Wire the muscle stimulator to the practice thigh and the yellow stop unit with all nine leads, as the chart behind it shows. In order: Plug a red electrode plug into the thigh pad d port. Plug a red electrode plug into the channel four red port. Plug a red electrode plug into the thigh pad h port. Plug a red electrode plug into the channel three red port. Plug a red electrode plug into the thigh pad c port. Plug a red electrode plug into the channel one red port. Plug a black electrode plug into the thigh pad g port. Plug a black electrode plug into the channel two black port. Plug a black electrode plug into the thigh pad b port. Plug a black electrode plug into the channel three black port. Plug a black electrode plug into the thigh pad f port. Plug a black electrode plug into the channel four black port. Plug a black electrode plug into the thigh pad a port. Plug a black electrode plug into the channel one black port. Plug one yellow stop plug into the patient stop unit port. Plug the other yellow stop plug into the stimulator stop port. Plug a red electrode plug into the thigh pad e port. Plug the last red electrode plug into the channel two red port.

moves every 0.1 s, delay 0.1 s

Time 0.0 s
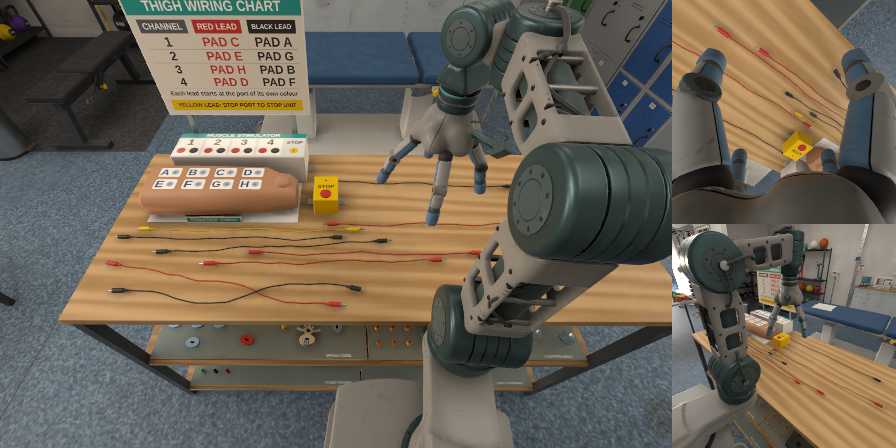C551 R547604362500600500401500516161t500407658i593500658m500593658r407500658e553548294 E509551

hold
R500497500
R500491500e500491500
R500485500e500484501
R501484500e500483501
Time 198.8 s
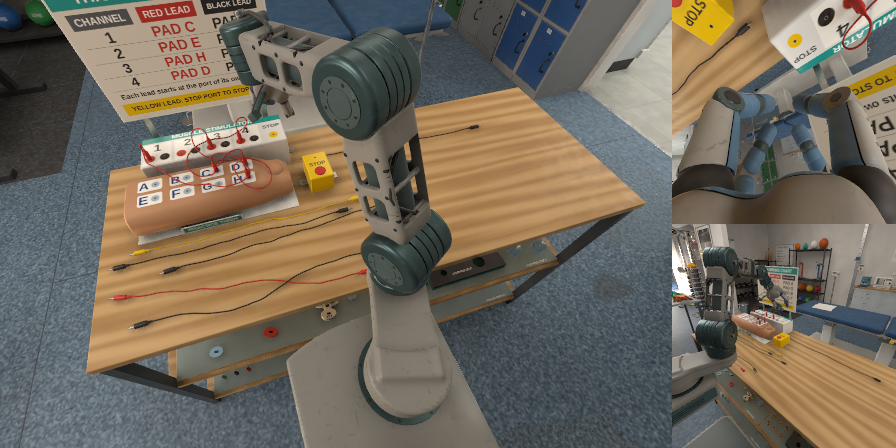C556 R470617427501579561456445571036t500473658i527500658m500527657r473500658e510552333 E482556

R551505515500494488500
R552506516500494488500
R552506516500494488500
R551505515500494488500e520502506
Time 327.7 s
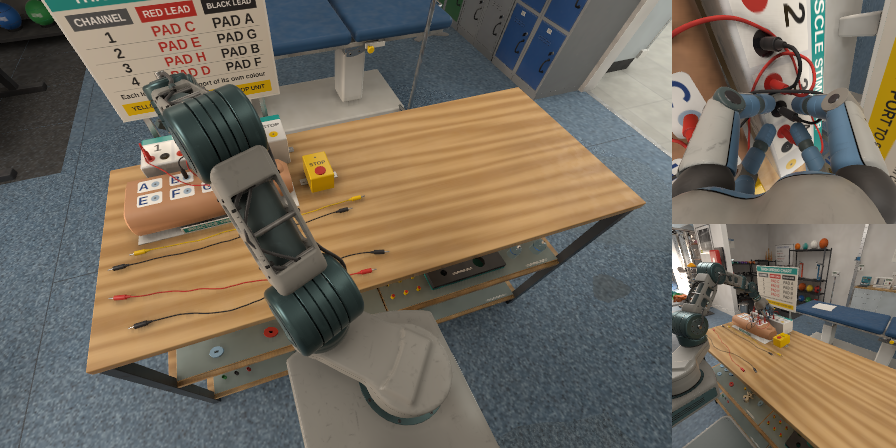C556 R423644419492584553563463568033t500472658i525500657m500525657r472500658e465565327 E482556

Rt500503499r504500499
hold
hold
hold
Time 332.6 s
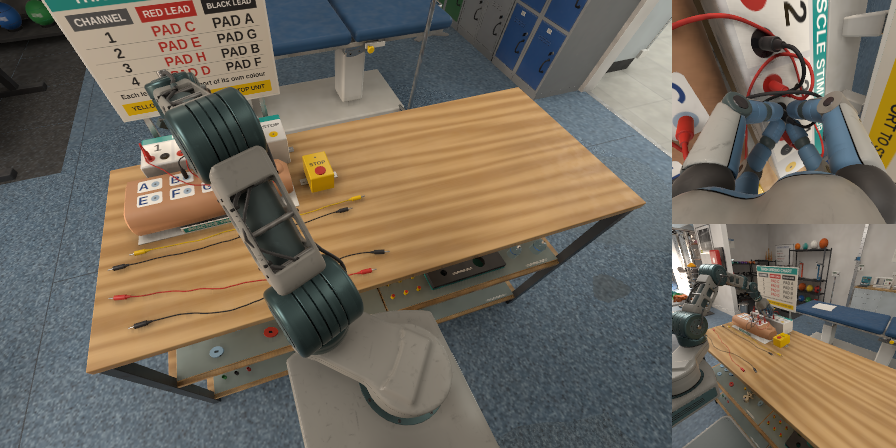C556 R423646420493585552563463569021t500480656i520500656m500519656r483500655e464567328 E482556

Rt500493502i508500502
Rt500494503i507500502m500502501
R499500500t500494502r496500501
R499499499t500494502i506500501
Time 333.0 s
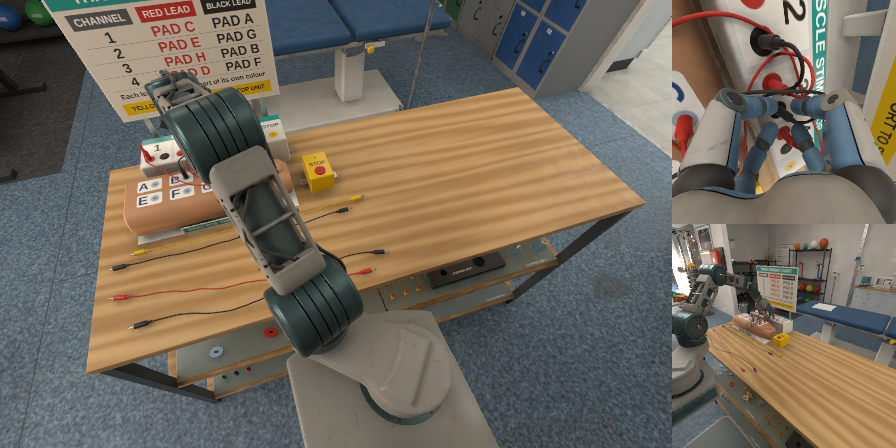C556 R423645420493585552563463568031t500477657i524500657m500526657r477500656e464567328 E482556

R499497497t500494502r496500502
R499496497
Rr500500501
R499498500r501500500
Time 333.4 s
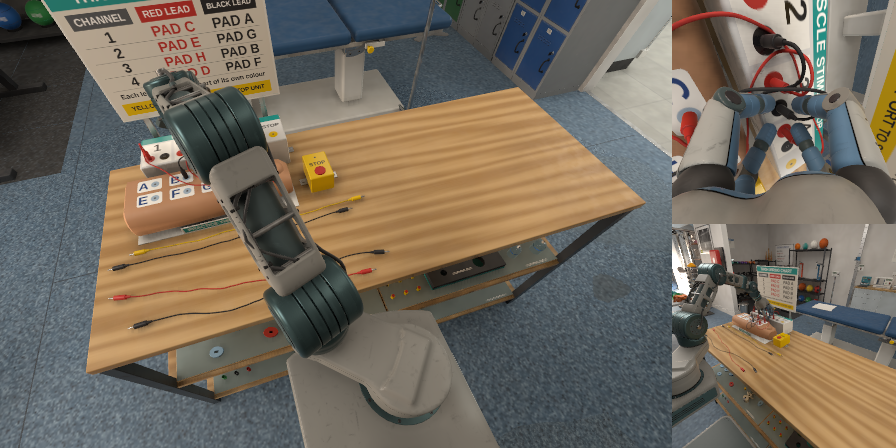C556 R424644419493585552563463569035t500472658i526500657m500526658r473500658e464566328 E482556

Rr502500499
Rt500499500
R497498499
R493497498t500501500i504500502
R492497497
Rt500502500
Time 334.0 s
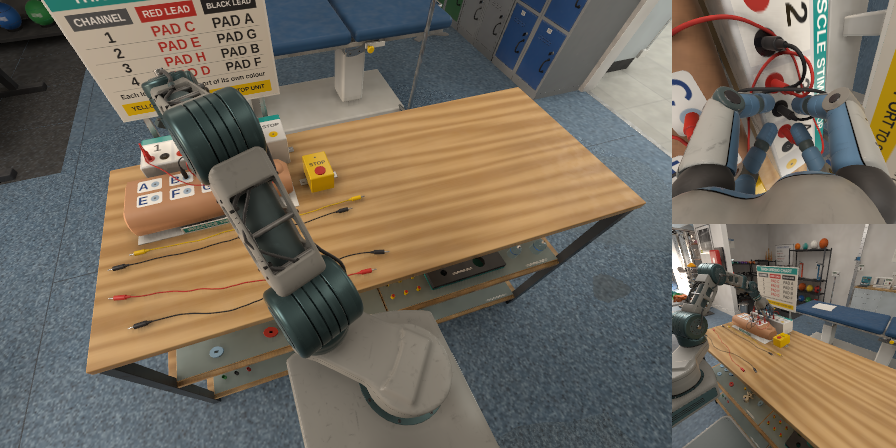C556 R423644418493585552563463569035t500472658i525500657m500526658r475500657e464566327 E482556

hold
hold
R498498500
Rt500512499i489500500m500488500r512500500
Rt500508497i490500496m500490496r509500496
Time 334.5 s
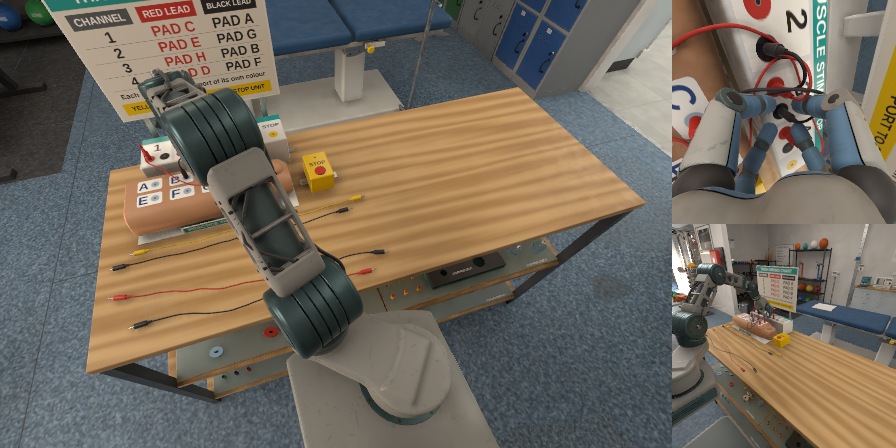C556 R422644418493585552563463568033t500474658i526500658m500526658r475500657e463566327 E482556

Rt500514493i479500489m500479489r520500490
Rt500518490i472500483m500471483r526500484
Rt500515493i478500488m500474485r521500489
Rt500510496i482500491m500477487r514500493
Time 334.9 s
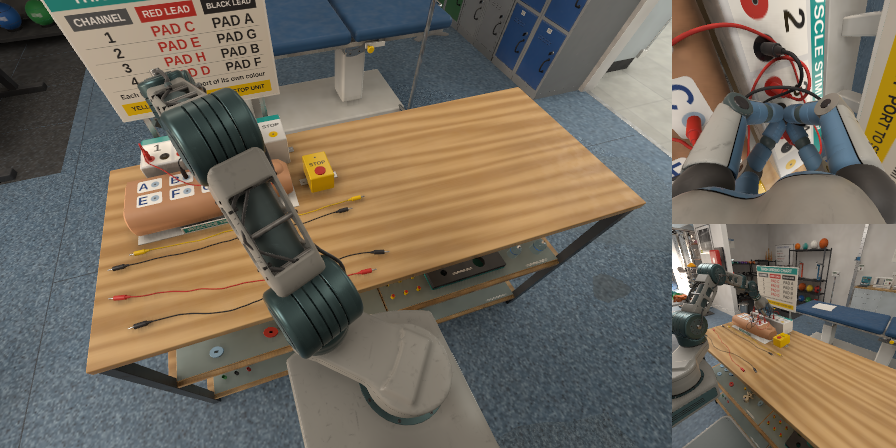C556 R422644418493585552563463568009t500488653i511500652m500516655r492500651e463566327 E482556

Rt500510495i483500490
Rm500477486
Ri482500489m500476486r513500491
hold
hold
R500500500500500500500
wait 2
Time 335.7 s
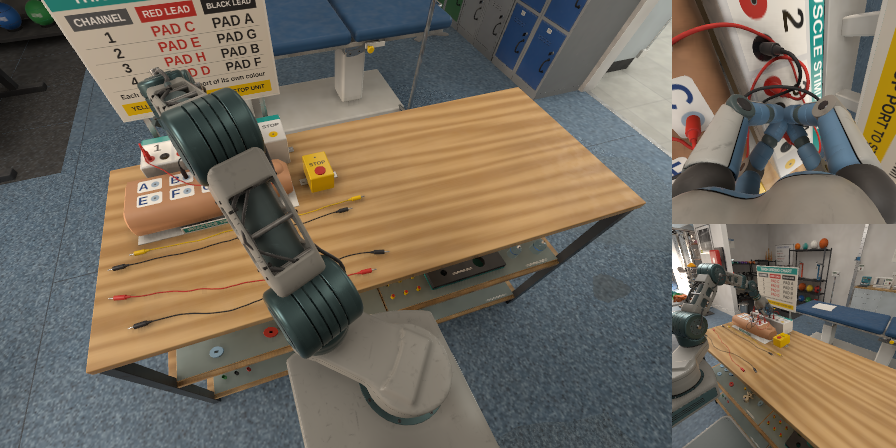C556 R422643418493585553563463568008t500489654i510500654m500516656r493500652e463566327 E482556

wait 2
R498501498
R496501498500499500500
hold
R497501498
R497502498
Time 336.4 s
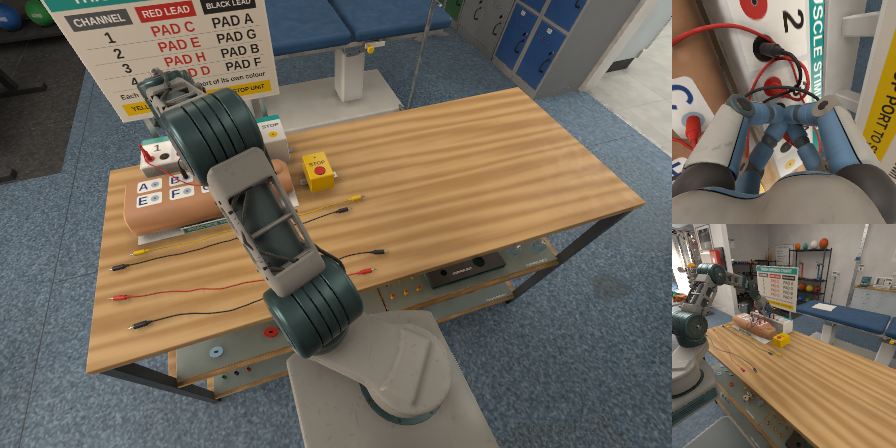C556 R422643418493585553563463568008t500489654i510500654m500516656r493500652e463566327 E482556

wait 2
R498503499
R501505502
R503506505
R503508505
R502510503
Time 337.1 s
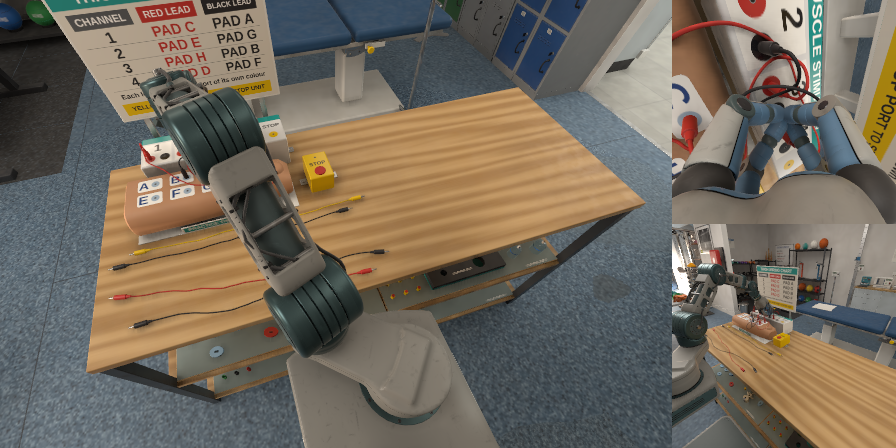C556 R422644419493584553563462568008t500489654i510500654m500516656r493500651e463566328 E482556

R501511502
R502513502
R502515502
R502516502
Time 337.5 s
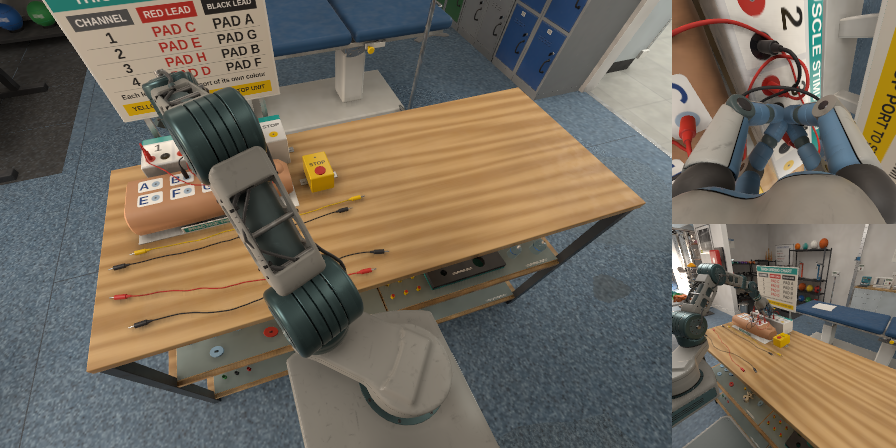C556 R422644420492584554563462568008t500489654i510500653m500516656r493500651e463566328 E482556

hold
hold
hold
hold
R501515502
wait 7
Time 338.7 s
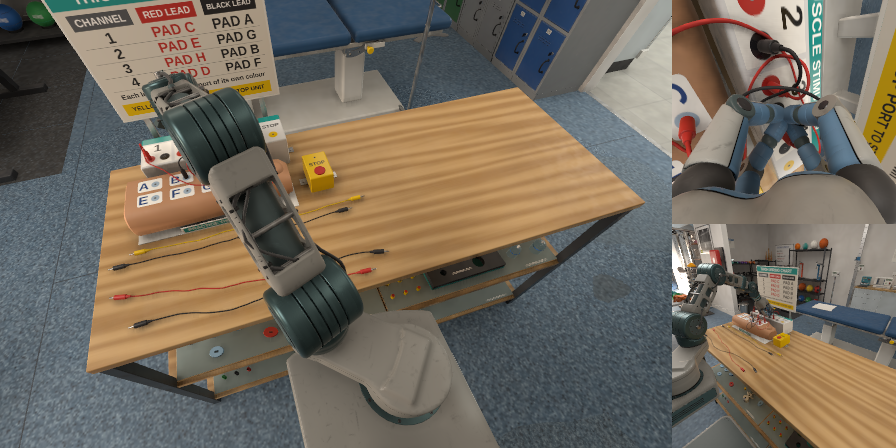C556 R422644420492584554563462568008t500489654i510500653m500516656r493500651e463566328 E482556

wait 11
R501508501
R501503500
R501502500
hold
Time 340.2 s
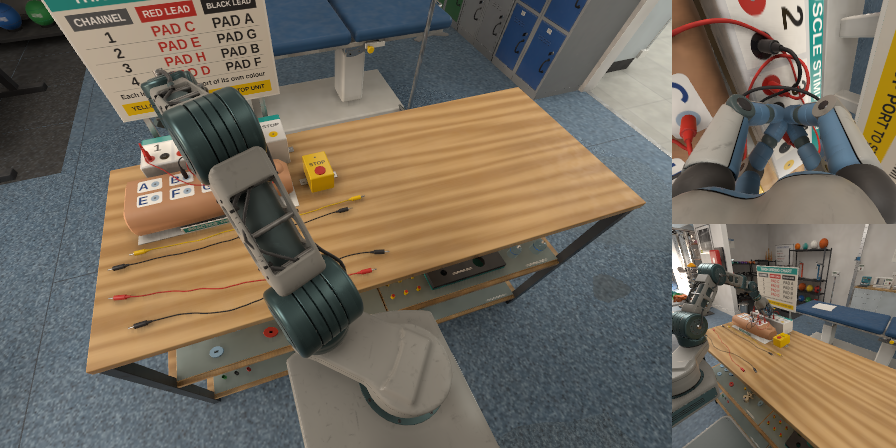C556 R423644419493584553562462568008t500489654i510500653m500516656r493500651e464566327 E482556

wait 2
Rt500508496i486500492m500480488r510500494
R501502501t500498500i498500498m500492495r498500500
Rt500489503i511500503m500505500r486500505
Rt500486503i515500504m500509501r482500506
Ri516500505m500510502
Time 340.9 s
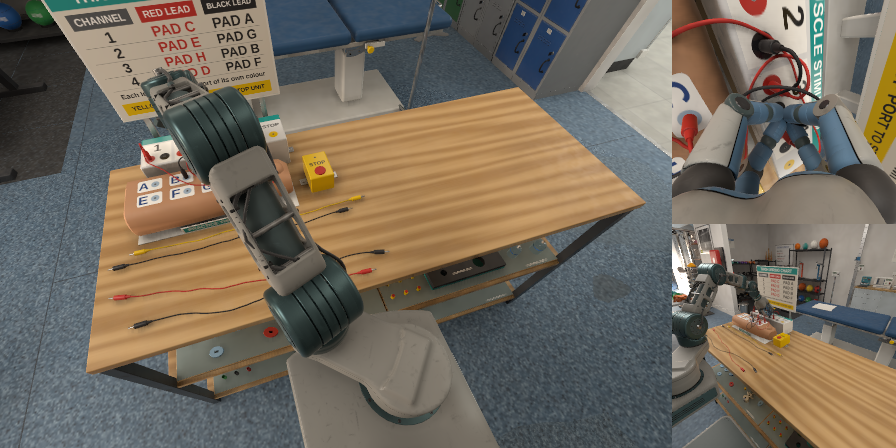C556 R423644419493585553562463569013t500485655i512500653m500517656r489500653e464566328 E482556

R501500501t500495501i510500502m500507501
Ri507500502m500503501r497500501
hold
Rt500499501m500499500
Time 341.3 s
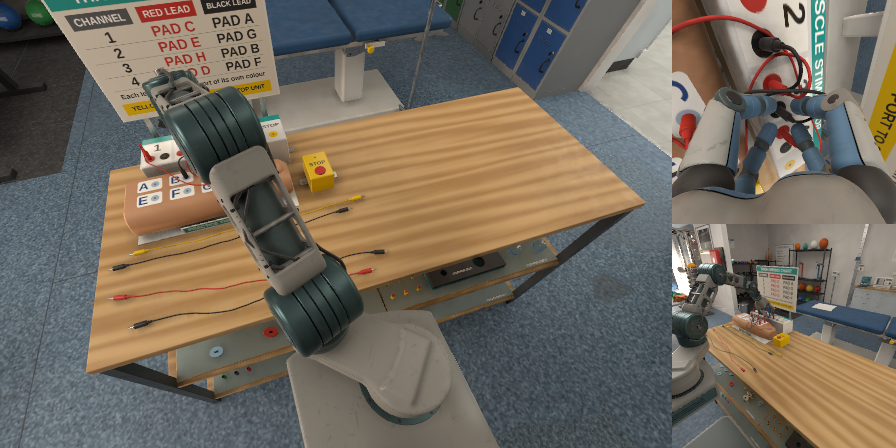C556 R423644419493585552562463569032t500475657i524500657m500526658r475500657e464566328 E482556

R499498500i505500501
R500497499
R500496499
R499496499
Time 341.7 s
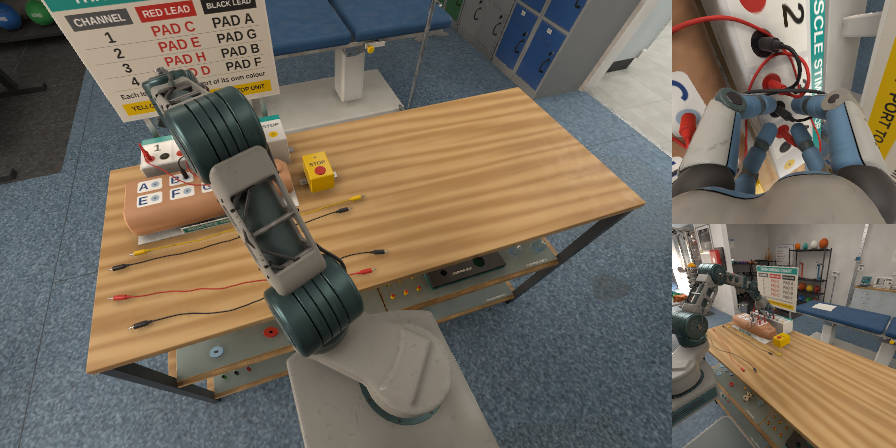C556 R423644419493585552562463569033t500474658i525500657m500526658r475500658e464566327 E482556

hold
R499499500
hold
Ri506500502m500501500r499500500
R500488497t500498500i507500502r498500500
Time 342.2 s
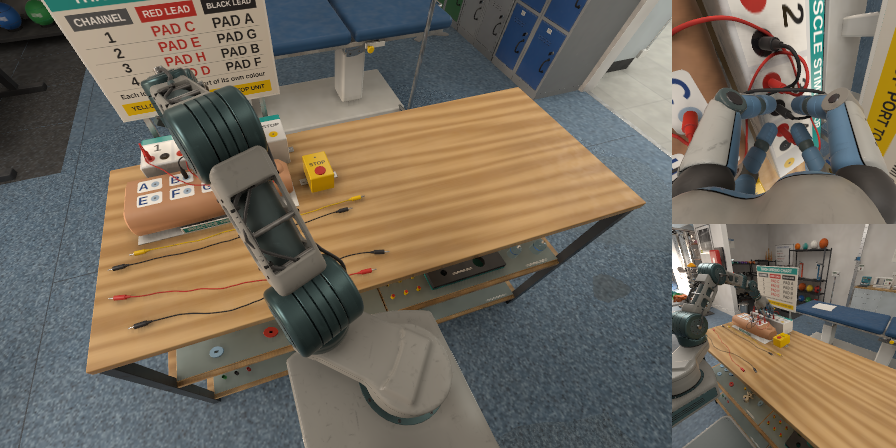C556 R423643419493585552562463569033t500474658i525500657m500526658r475500658e464566327 E482556

R500472494t500498499i507500501
R502458489501499498500i507500501m500501500
R506451486501497496500
R511456483500495492500i499500500
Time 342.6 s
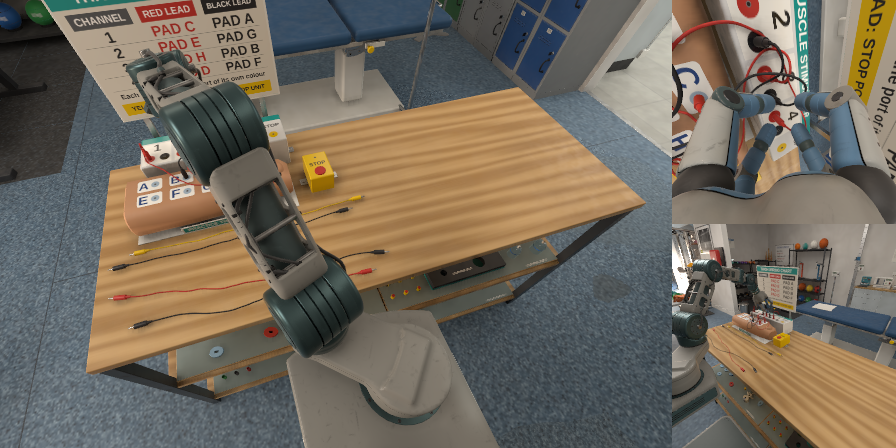C556 R424627415494584553560460570036t500472657i532500658m500527658r473500658e467560321 E482556

R516464483501493488500i496500499
R518475484502491485500t500501501
R519485485501490484500
R519492487501490483500i498500500
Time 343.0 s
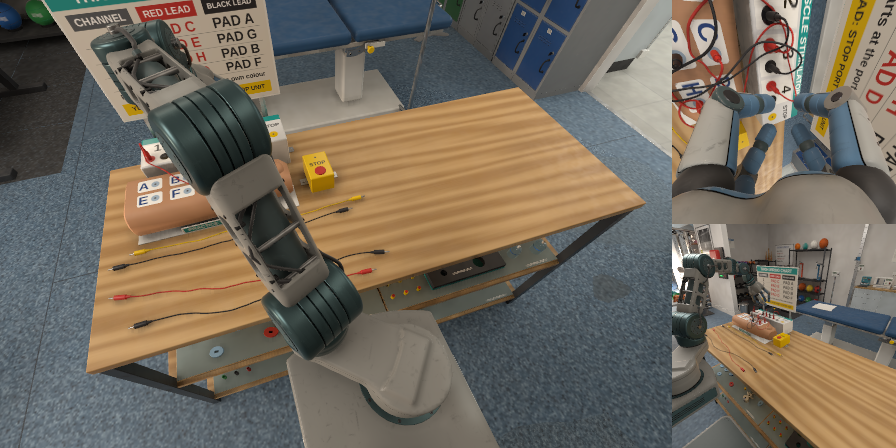C556 R430616409501584555545450574036t500473658i529500658m500527658r473500658e468557316 E482556

R519497488501490483500
R519499488500490483500i499500500
R519501488499491483500
R519503489498491484500
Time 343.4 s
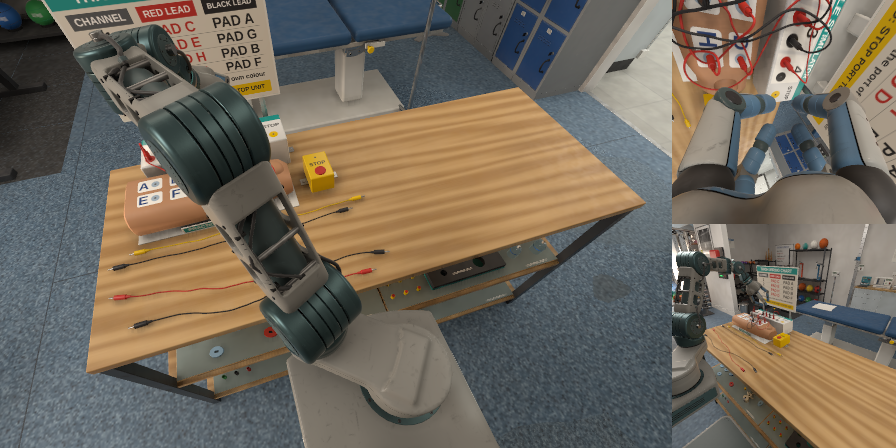C556 R439614404513581557519442579035t500473658i527500658m500527658r473500658e469555311 E482556

R518503489498491484500
R519504489497491484500
R518506488496492484500
R518506488495492484500
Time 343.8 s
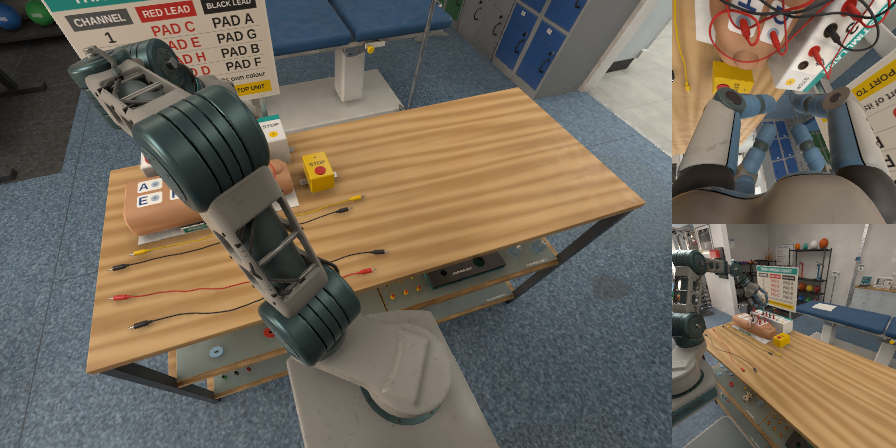C556 R447616399524579556494443582035t500473658i527500658m500527658r473500658e469554308 E482556

R518506489494492484500
R518507489493492484500
R518509489493492485500
R518509488493493485500
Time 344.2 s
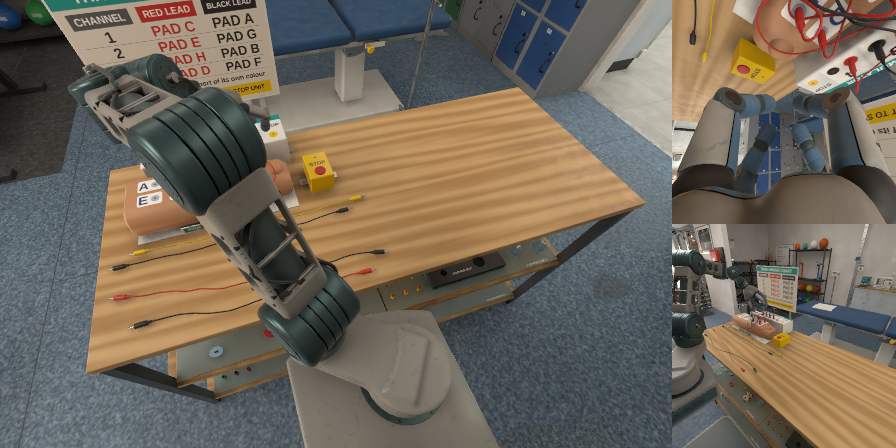C556 R456619393536577553469456584035t500473658i527500658m500527658r473500658e468554307 E482556

R518509488492493485500
R517510488491493485500
R518510489490493486500
R518511489490493486500
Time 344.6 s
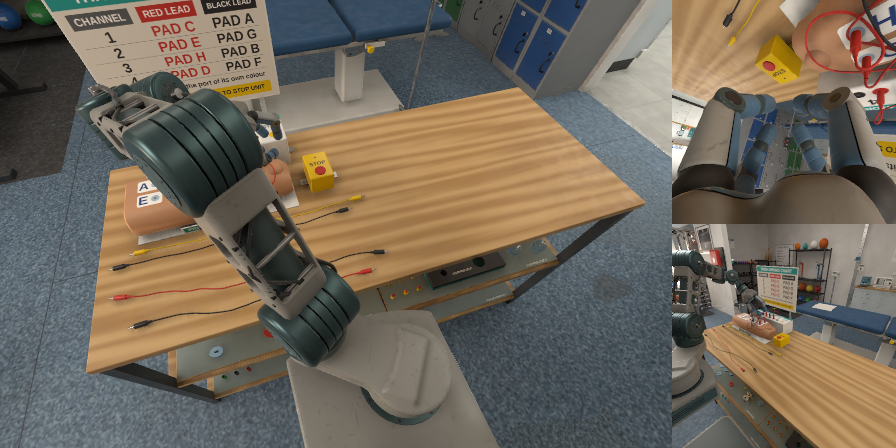C556 R463623388546574549454473584035t500473658i527500658m500527658r473500658e467554307 E482556

R518512489490493486500
R517512489489494487500
R517513489489494487500
R517515489489494487500
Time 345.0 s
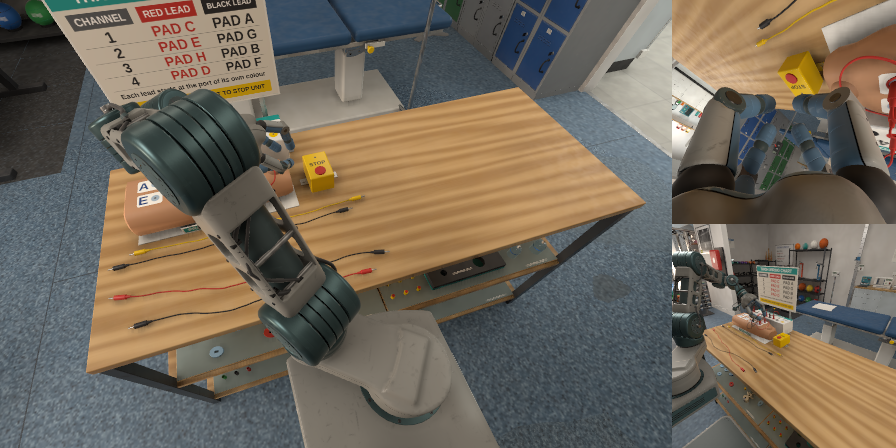C556 R471628383556572542442497581035t500473658i527500658m500527658r473500658e466555308 E482556

R517517489488494487500
R517519490487494488500
R517521491487495488500
R516525492487495488500
